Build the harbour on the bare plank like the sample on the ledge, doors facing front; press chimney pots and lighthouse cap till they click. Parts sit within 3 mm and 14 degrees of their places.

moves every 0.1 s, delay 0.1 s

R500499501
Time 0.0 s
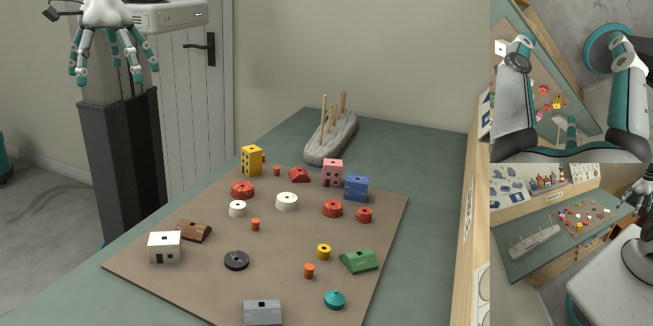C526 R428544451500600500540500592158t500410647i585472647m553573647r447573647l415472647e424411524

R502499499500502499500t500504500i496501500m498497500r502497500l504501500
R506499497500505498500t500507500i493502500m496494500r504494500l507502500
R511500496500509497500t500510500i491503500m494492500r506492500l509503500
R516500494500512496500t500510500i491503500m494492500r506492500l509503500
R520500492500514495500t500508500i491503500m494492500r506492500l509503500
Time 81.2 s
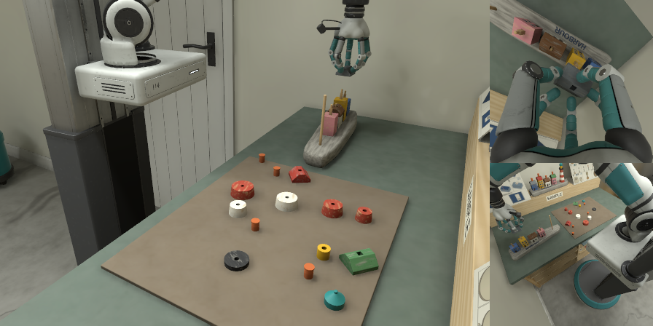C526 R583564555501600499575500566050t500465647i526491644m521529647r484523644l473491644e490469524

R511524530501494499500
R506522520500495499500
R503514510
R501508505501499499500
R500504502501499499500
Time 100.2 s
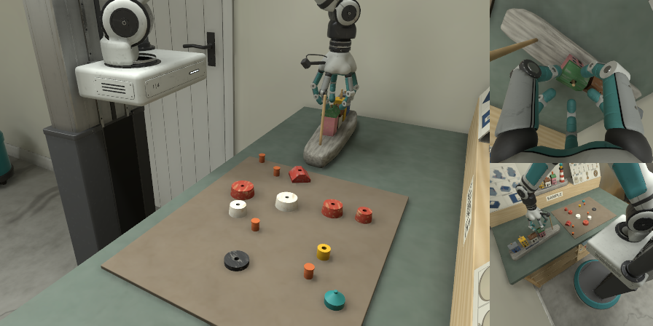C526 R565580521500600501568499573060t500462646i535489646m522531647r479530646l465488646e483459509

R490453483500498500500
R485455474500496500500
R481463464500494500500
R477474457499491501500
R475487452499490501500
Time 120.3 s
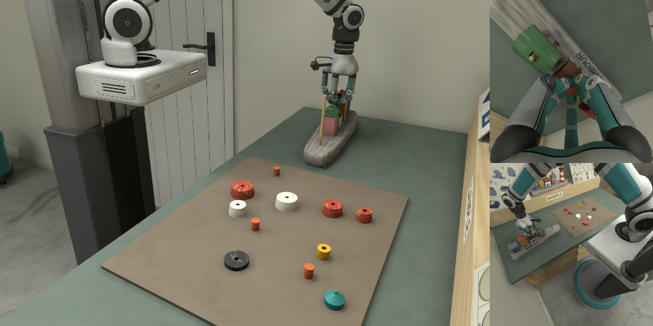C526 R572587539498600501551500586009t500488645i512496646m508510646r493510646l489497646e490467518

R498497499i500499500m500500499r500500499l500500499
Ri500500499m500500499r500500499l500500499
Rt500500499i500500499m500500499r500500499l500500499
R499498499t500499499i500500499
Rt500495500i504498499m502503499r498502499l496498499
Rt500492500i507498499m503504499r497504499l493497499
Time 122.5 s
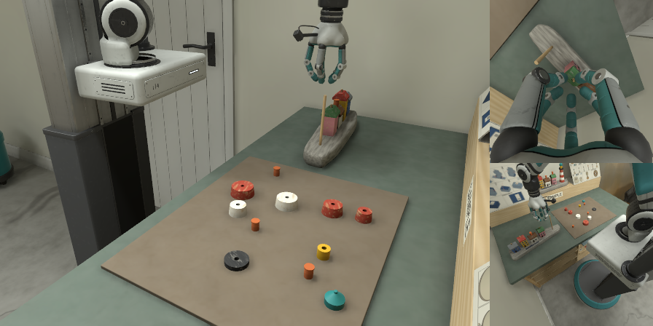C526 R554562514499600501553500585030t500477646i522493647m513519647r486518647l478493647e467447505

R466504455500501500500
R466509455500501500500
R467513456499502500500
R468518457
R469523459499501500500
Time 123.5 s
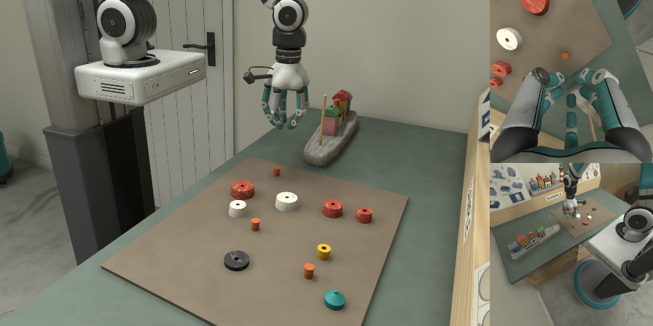C526 R523582471500600501557499582030t500477646i522493647m513519647r486518647l478493647e459443491

R493526492
R497516496
R498509498
R498504499
R498503499
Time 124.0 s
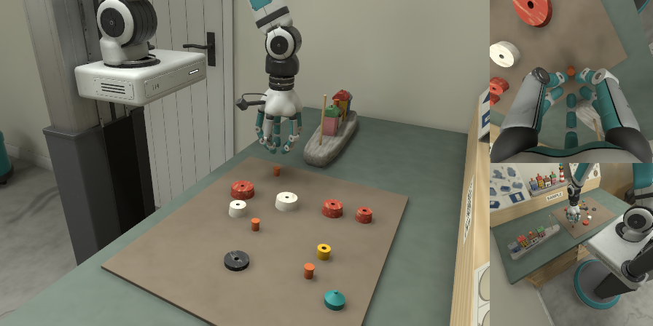C526 R520595467500600500558500582030t500477646i522493647m513519647r486518647l478493647e466448486

hold
hold
R499499500
hold
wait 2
R499505499
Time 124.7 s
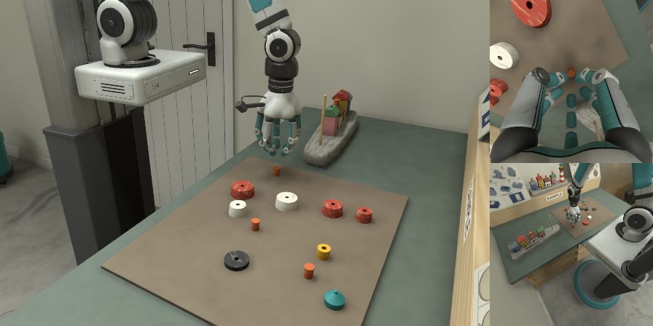C526 R519596467500600500558500582030t500477646i522493647m513519647r486518647l478493647e467448486

R499512499
R500518499500501499500
R499522500
R499523500
R499521500t500501500i498500500m499498500r501499500l502501500
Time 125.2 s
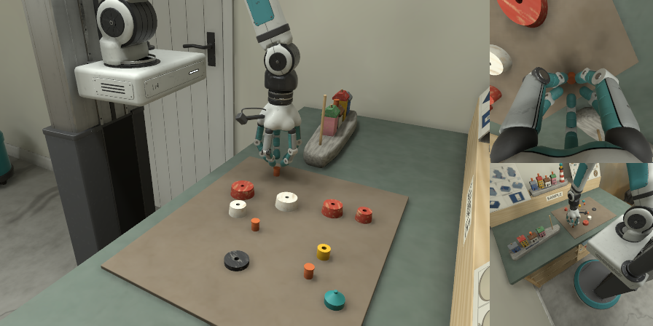C526 R520605467500600500559500581030t500477646i522493647m513519647r486518647l478493647e472452484

R499515500t500505500i495501500m497496500r503496500l505502500
R498510500m497496500
Rt500505500i495502500m497495500r503496500l505502500
R499501499t500505500i495502500m497495500r503496500l505502500
R499499499t500505500i495502500m497495500r503496500l505501500
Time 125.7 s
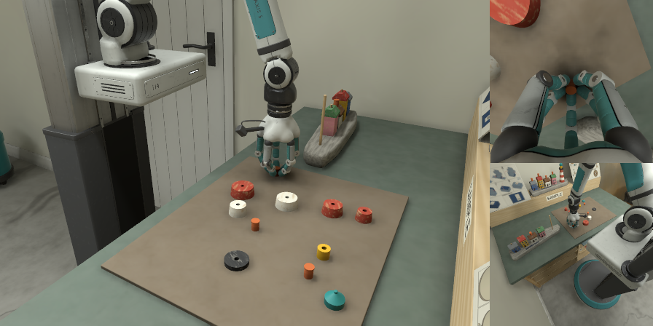C526 R520611467500600500558500581019t500483647i517495647m510514647r489514647l483495647e478456482

Rt500505500i494502500m496495500r503496500l506501500
Rt500501500i494502500m499499500r504495500l506502500
Rt500505497i492502495m494492495r505493495l508503495
R499498500t500516490i477507483m485480483r514481484l523507483
R499489500t500526482i466511470m478470470r520472471l534511470
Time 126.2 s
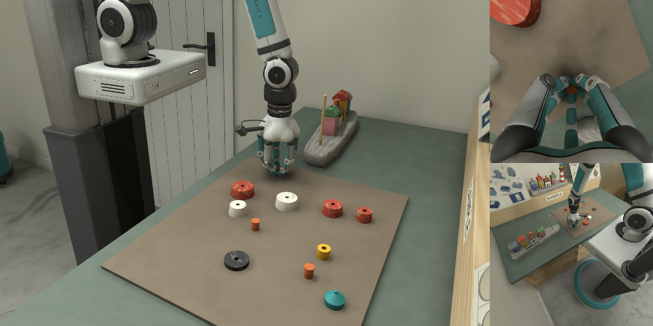C526 R520611467500600500558500581011t500486647i513496648m508511647r492511647l487496648e478456482

R499477500t500527479i464512466m477469466r522470467l537512466
R501465503i464512467l536512467
R503458507t500526480r521470468
R508453513l536511467
R512452519t500525481
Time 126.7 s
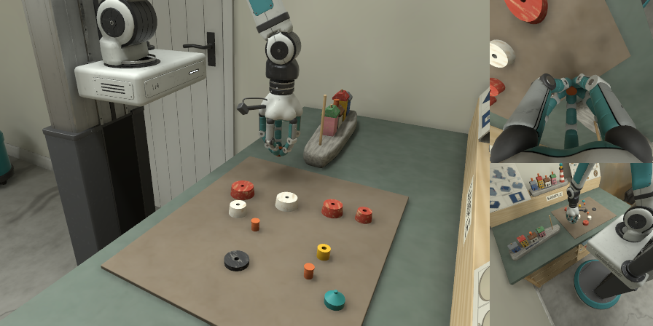C526 R521595469501600500559500581009t500488645i512496646m507510647r493510646l488497646e468449486

R516455526
R519460531500501501500
R522465535
R524469538500501500500
R525474540501502500500
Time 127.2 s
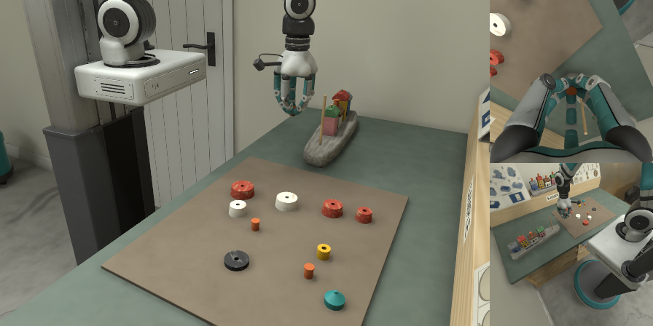C526 R531574485500600499559501580009t500488645i512496646m507510646r493510646l488496646e457442496

R526477541501502500500
R527481542
R528484544500501499500
R528488545501502500500
R528490545501502500500
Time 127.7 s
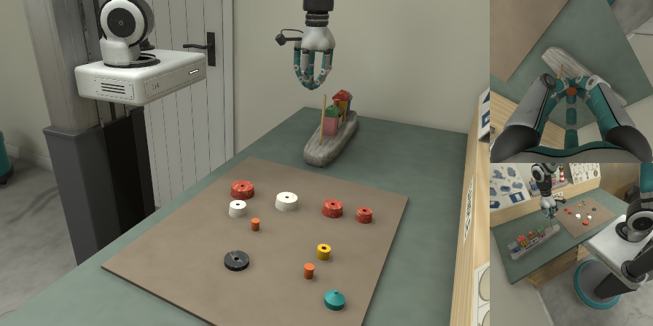C526 R546563508500600499562501579009t500488645i512496646m507510646r493510646l488496646e461443503

R528493545
R528494545500501499500
R528497545500502499500
R529500546
R529503546501502500500
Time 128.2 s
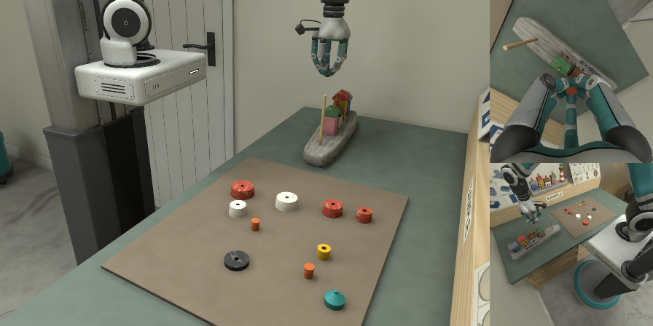C526 R562561533500600499564501577009t500488645i512496646m507510646r493510646l488496646e472450512

R528505545
R527508544501501499500
R527511544500502499500
R526515542
R525520539501501499500
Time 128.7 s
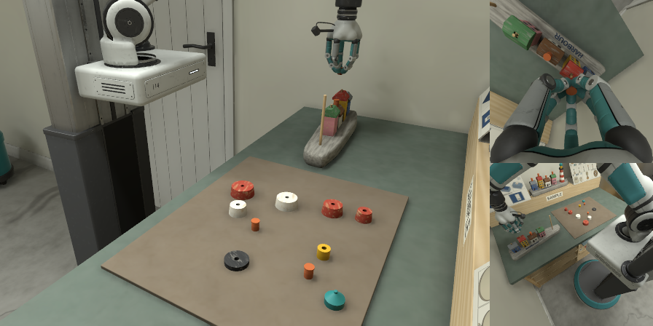C526 R578565557499600499567501575009t500488645i512496646m507510646r493510646l488496646e486465524

R520522531501501499500
R514522523
R508518514
R503514507501501500500
R501508503
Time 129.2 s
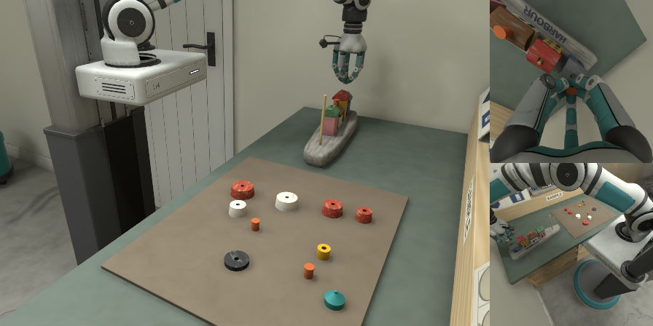C526 R587577570500600499567501574009t500488645i512496646m507510646r493510646l488496646e496483532

R500504501t500525482m478468467r522470468
R499501500500500499500
hold
hold
hold
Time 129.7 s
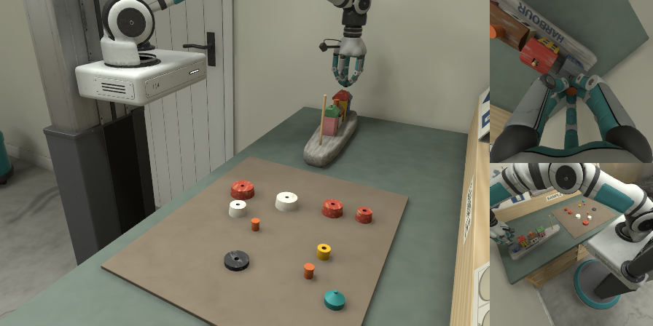C526 R587579571500600499568501573009t500488645i512496646m508510647r493510646l488496646e497485533

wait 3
R499501499
R500505498501500499500
R499509498
R498510499
R498508500
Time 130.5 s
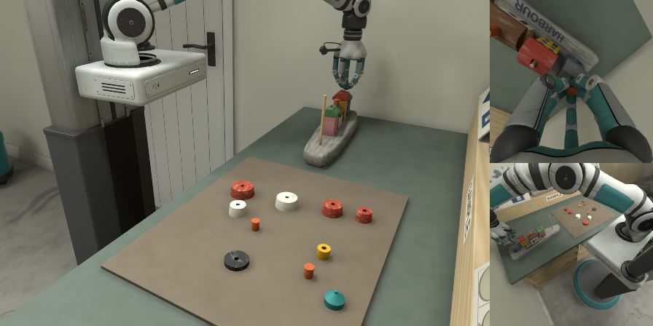C526 R587582570500600500568500573009t500488645i512496646m508510647r493510646l488496646e498486533

R499506500
R499506499
R499505499
R498508499
R498511499
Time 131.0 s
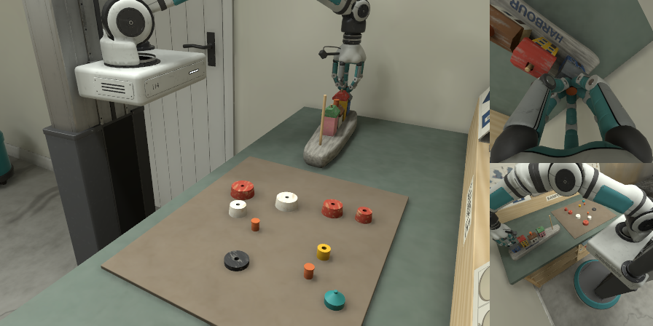C526 R587584571501600500568499573009t500488646i512496646m508510646r493510646l489496646e498487533

R498513499
R499515499t500526480m477469466
hold
hold
R499509499
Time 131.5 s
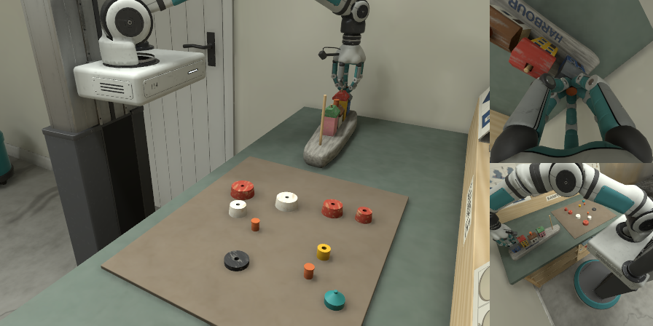C526 R587585571501600501568499573008t500488645i512496646m508510646r493510646l489496646e499488533

R498503498
R498499498
R499495498
R499494499
hold
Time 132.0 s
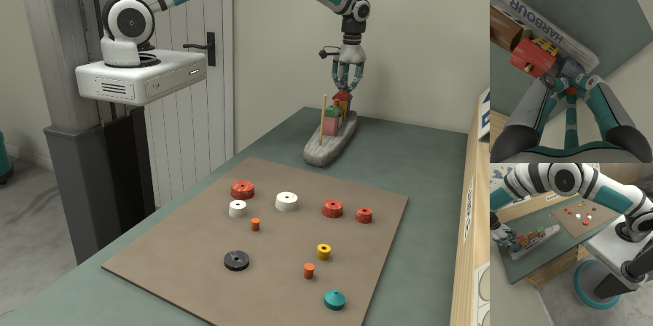C526 R587585571500600500568500573009t500488645i512496646m508510646r493510646l489496646e498487533

hold
R499495499t500514491i480507486m487483486r512483486l520507486
R499496499t500499500i499500500m500499500r500499500l501500500
Ri501500500m500501500r500501500l499500500
hold
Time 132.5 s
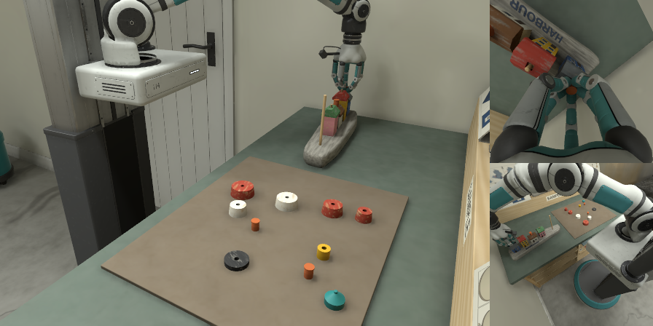C526 R587584571500600500568499573012t500486646i514495647m509511647r492511647l487496647e498487533

Rt500500499m500500499r500500499l500500499
R498498499i499500499m500500499l500500499
Rt500496499i503499499m502503499r497503499l496499499
Rt500493500i506498499m503505499r495505500l493498500
Ri506498499m503506499r495506500
Rt500498501i503499500m502503500r498503501
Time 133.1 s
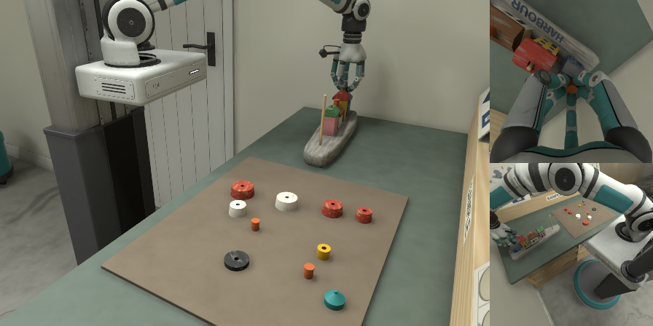C526 R587584571501600500568499573023t500480646i518494646m511515646r489515646l482494646e498487533

Rl499499500
hold
R498497499
R498488499
R497477497
R494468490
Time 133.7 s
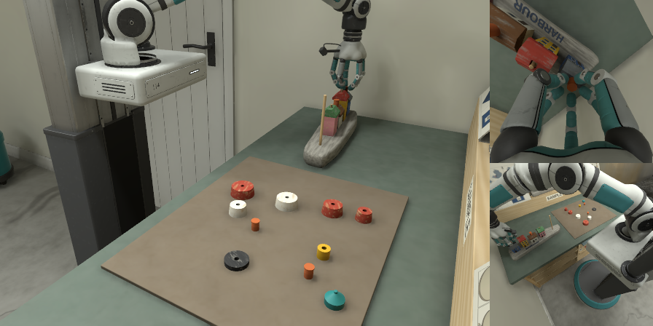C526 R587582571500600500568500573027t500479646i520493646m513518646r487517647l480493646e498486533

R490463481t500498500i501500500m501501500r499501500l498500500
R483464470
R478470461
R476478455
R475484452
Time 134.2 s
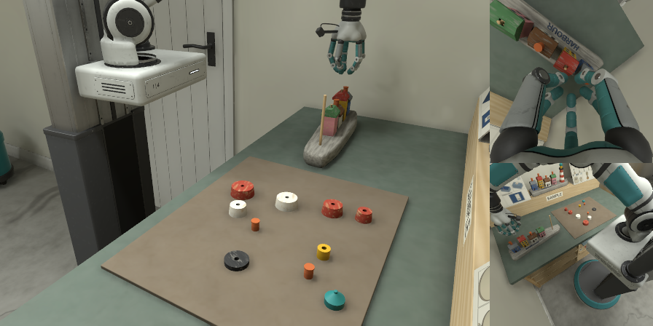C526 R581566559501600500568499573030t500477646i521493646m514518646r487518647l479493646e489469525

R474488451499501501500
R474491451
R474494451500501500500
R473497450
R473498450
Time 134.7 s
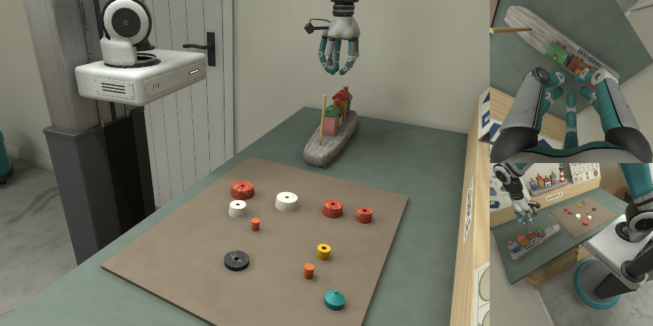C526 R567560530501600501569499572030t500477646i521493646m514518646r487518647l478493646e477454513

R474499450499501501500
R474501451
R473503451
R474503450500501500500
R474504450
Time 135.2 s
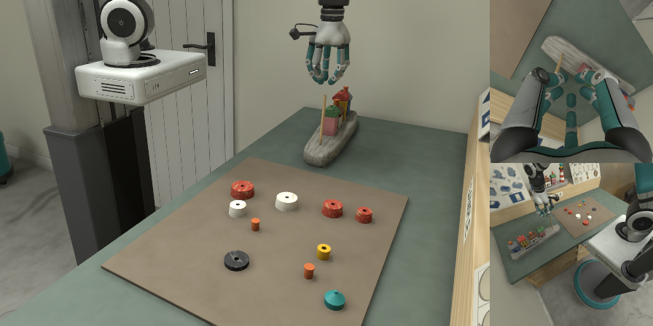C526 R553561504500600500570500572030t500477646i521493646m514518646r487518647l478493646e466446503

R474505451
R473507451499501500500
R474507451
R474508451
R474509451
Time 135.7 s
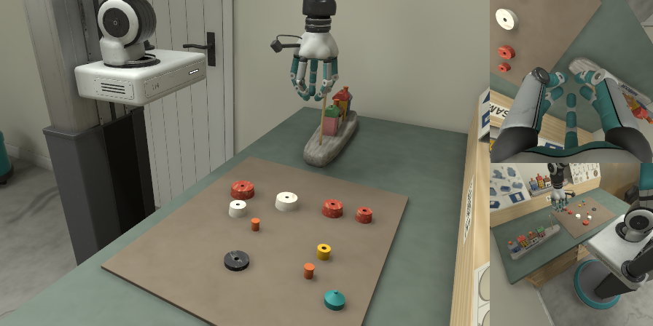C526 R540565478501600501571499571030t500477646i521493646m514518646r487518647l478493646e459443495

R474510451500501501500
R474511452
R474512452499501500500
R474513452
R474514452499501500500
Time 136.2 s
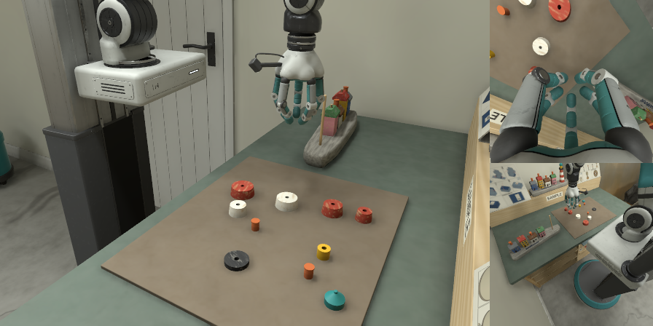C526 R527571452500600501572499570030t500477646i521493646m514518646r487518647l478493646e456443487

R475515453
R476516453
R476518454499501500500
R475520455
R476522457
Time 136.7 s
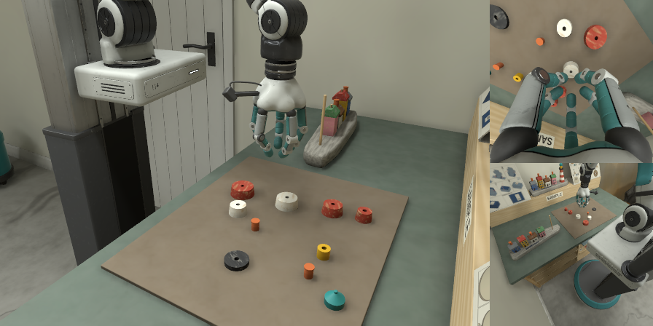C526 R514580427500600501573499569030t500477646i521493646m514518646r487518647l478493646e457446475

R479524459499501500500
R482524467
R486522475
R491517485
R495512492
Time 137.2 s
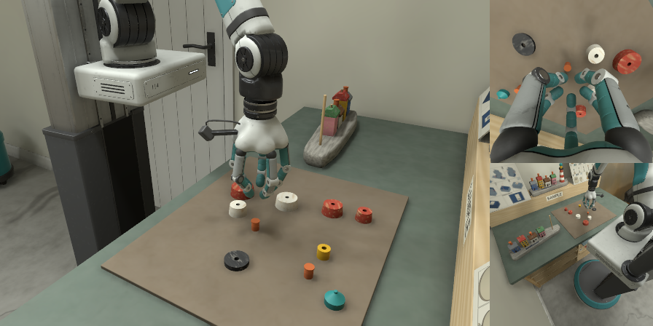C526 R505593409500600500573500568030t500477646i521493646m514518646r487518647l478493646e459453461

R497507496
R498504498
hold
hold
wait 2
R500500501
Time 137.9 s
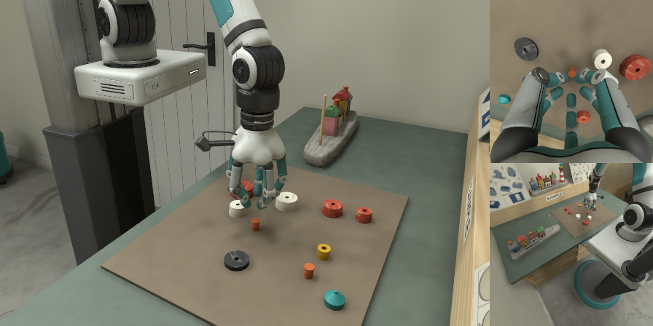C526 R504596407500600500573500568030t500477646i521493646m514518646r487518647l478493646e461456458

hold
R500500501
hold
R499499501
hold
R499500501
R499505500501501500500
R499511501
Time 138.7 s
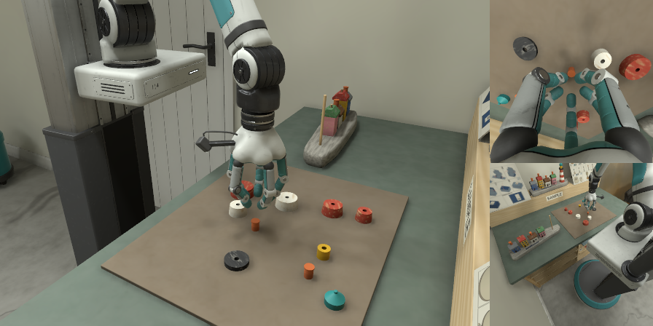C526 R504596408500600500573500568030t500477646i521493646m514518646r487518647l478493646e461456458

R499517500
R499521501
R499522501
R499521501t500501500i499500500m499499500r501498500l501500500
R499516500t500505500i496501500m497497500r503496500l504501500
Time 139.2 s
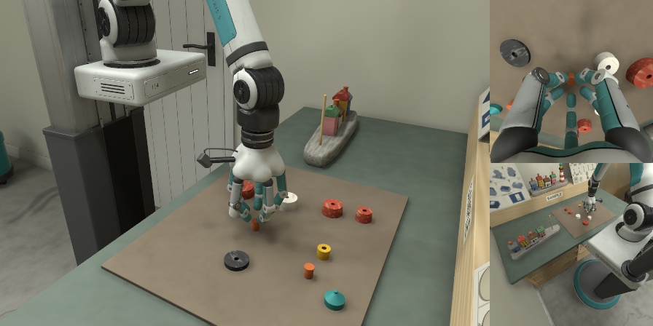C526 R504606408500600501574500567030t500477646i521493646m514518646r487518647l478493646e464461454

R499510500r503496500
R499504501t500505500i495501500m497496500r504495500l504501500
Rt500505500i495502500m497496500r504495500l505501500
Rt500505500i495502500m497496500r504495499l505502500
Rt500505500i495502500m497496500r504495499l505502500
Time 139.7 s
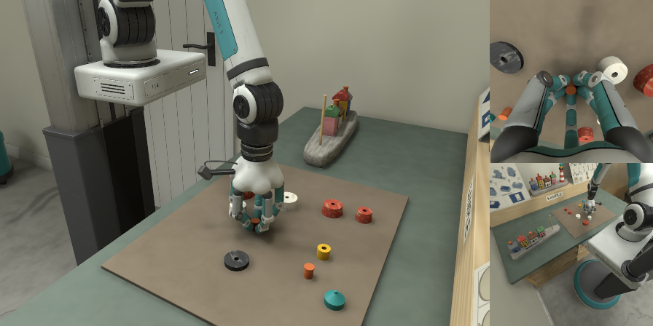C526 R504611408500600501574500567017t500484647i516495647m510514647r491513647l483494647e466464451

Rt500499500i495502500m497496500r501499499l505502500
Ri499500500l501500500
R499498500t500512493i484505490m491488491r510485490l515505491
R500489501t500524486i471509477m484477479r518474478l528509478
R501477502t500530479i463512466m479471468r523468467l537512466
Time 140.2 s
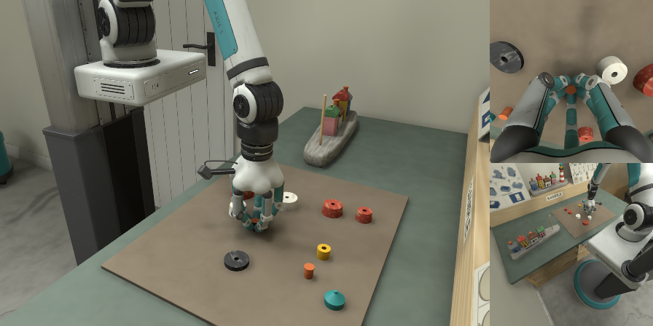C526 R504611408500600501574500567011t500485646i513496647m507510647r493511647l487495647e466464452

R504465510
R508459519l535511468
R514457528t500527480
R517460534
R520463539500499500500
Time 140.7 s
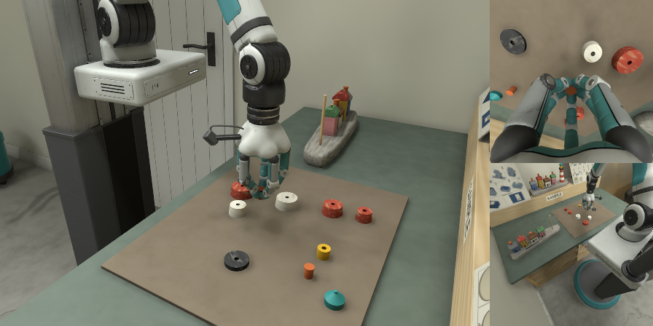C526 R508593415500600500574500567008t500487646i512497646m507510646r493510646l488496646e461453463

R521466542
R522469544
R523472544501499500500
R523474545
R523476546501499500500
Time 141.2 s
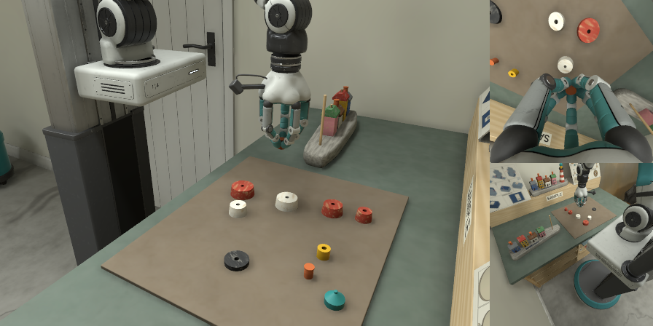C526 R518577435500600500573500568008t500487646i512497646m507510646r493510646l488496646e457445479

R524478547500498500500
R524480547i464510468
R524481547
R525483548501499500500
R525485549
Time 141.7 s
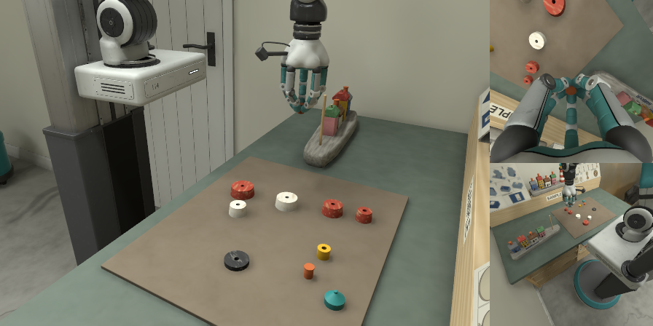C526 R533565462500600499572501570008t500487646i512496646m507510646r493510646l488496646e455442490

R525487549501499499500
R525490549501499499500
R525493549
R525496550500499500500
R525499550500498500500
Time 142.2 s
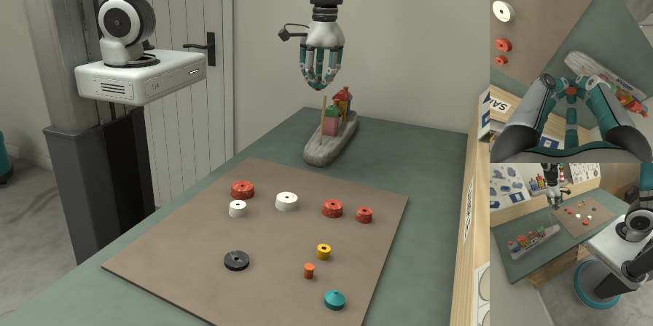C526 R547559489500600499570501571008t500487646i512496646m507510646r493510646l488496646e460443498

R524506549
R524512547
R521520542501499499500
R517526534
R511527523r521468468l536510468
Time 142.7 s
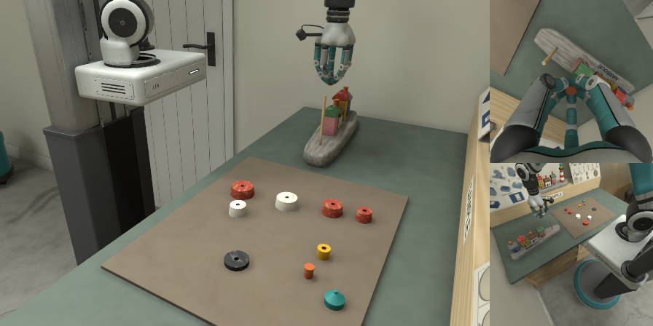C526 R560564515499600499569501572008t500487646i512496646m507510646r493510646l488496646e473450506

R506524513
R502516506500499499500
R500509502
R499505501
R499504500
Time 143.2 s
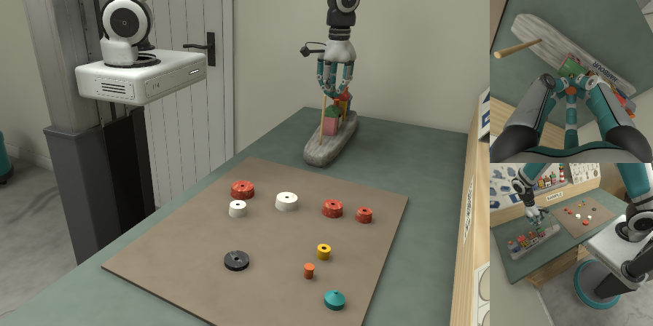C526 R564575522500600499568501573008t500487646i512496646m506509646r493510646l488496646e480456510

hold
hold
hold
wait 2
R498499498i464509467m480472470r521469468
hold
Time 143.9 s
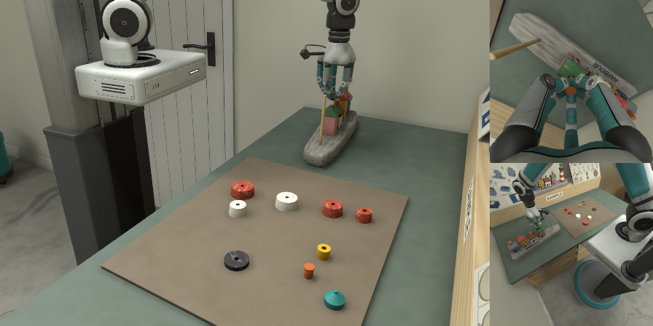C526 R564576522500600499568501573008t500487646i512496646m506509646r493510646l488496646e480456510

R498498499
hold
hold
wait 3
R499503500501500500500
R499506500
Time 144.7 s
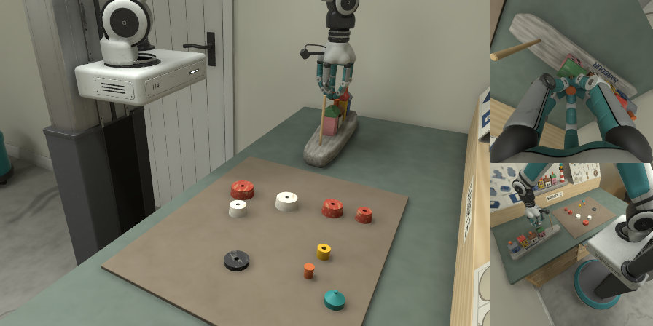C526 R564576522500600499568501573008t500487646i511496646m506509646r493510646l488496646e480456510

R499509500
R498510500
R498509500
R499506499
R499505499
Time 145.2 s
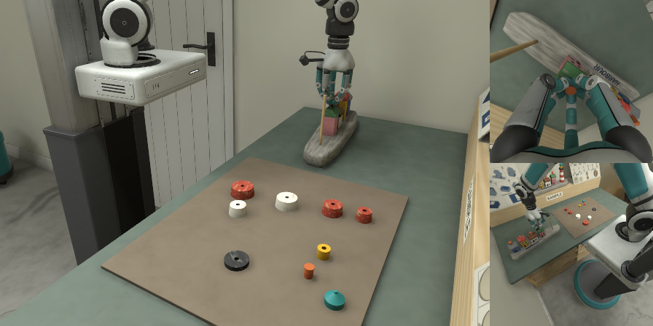C526 R564581522500600500568500573008t500487646i511496646m506509646r493510646l488496646e482458510

R498505499
R498508500
R498511500
R498513499i465511468m480471469r523469467l535512468
R498515499500500501500
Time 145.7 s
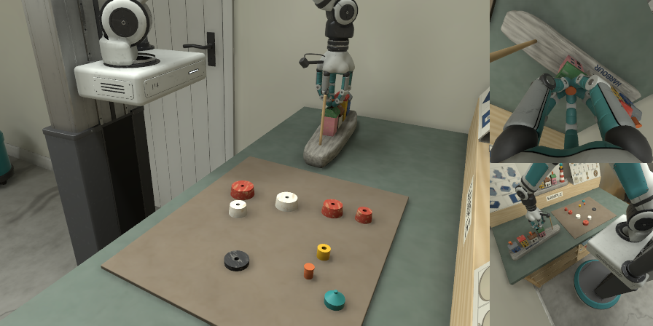C526 R564582522501600500568500573008t500487646i511496646m506509645r493510646l488496646e483458510

R498515499
hold
hold
R498510499
R498505499
R498500499
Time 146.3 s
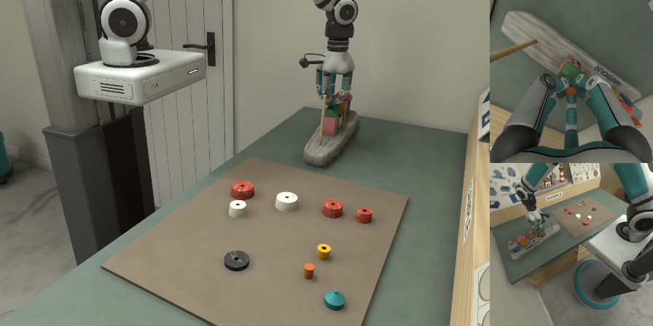C526 R564582522501600500568500573008t500487646i511497646m506509645r493510646l488496646e483459510

R498497499
R498496499
hold
hold
Rt500515491i480506486m488484487r513482486l520506487
R498497500t500499500i499500500m500499500r500499500l501500500
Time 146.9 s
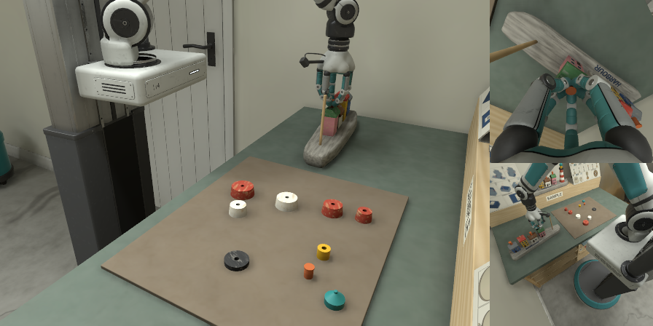C526 R564582522500600500568500573008t500487646i512497646m507510646r493510646l488496646e483458510

Ri500499500m500500499r500500499l499500500
Ri500500499m500500499r500500499
Rt500500499i500500499m500500499r500500499l500500499
Ri500500499
Rt500496499i504499499m503503499r498503499l497499499
Rt500493500i507498500m504505500r496505499l495498499
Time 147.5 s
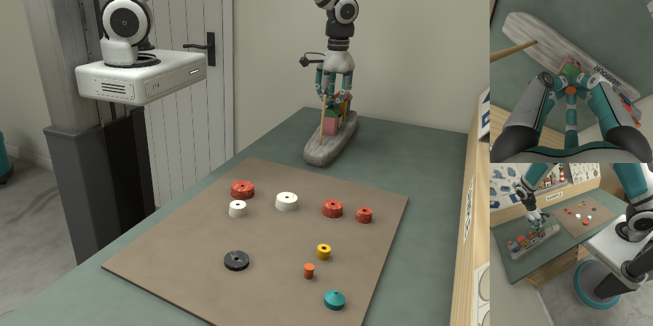C526 R564581522500600500568500573015t500484646i514496646m508512646r491513647l485495647e483458510

Rm504505500r496506499l494498499
Rt500498501i503498501m502503501r498503501l497499501
Rr499501501
hold
R499498499
R499488499
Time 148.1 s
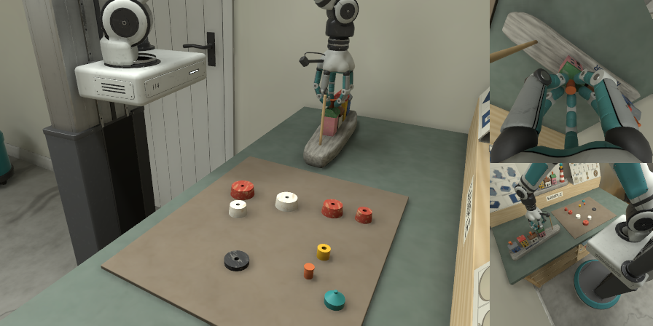C526 R564581522500600500568500573027t500479647i520493647m512517646r487518647l479494647e483458510

R498477497t500498500i502500500m501501500r499501500l499499500
R496468490
R493464481
R491466468m501501500l499500500
R488473457
